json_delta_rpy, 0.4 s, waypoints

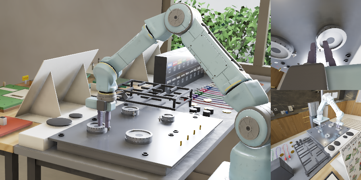R 612 -86 84, 0 -1 -100, 100 -1 0, 18. Base. Camera -151 1263 585, 42 -88 -23, -89 -45 5

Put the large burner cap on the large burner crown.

{"arm": {"position": {"x": 49.2, "y": -13.1, "z": 31.6}, "rotation": {"roll": -6.0, "pitch": 0.2, "yaw": 0.9}, "grip": 0.72}, "base": {"forward": 0.0, "left": -0.1, "turn_left": 0.0}}
